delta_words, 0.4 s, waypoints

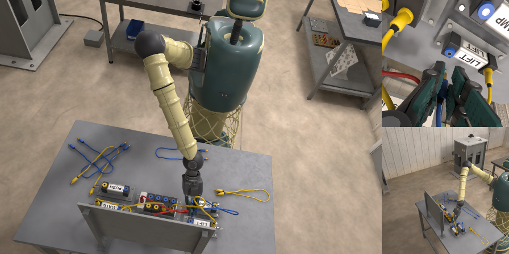R 137 1157 441, 7 82 -56, 99 -1 11, 14. Base. Camera 1299, 9 79 61, 99 -11 0

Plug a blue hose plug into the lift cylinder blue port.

R right 1 down 22 near 1 tipaway 0 close 5 B500500500
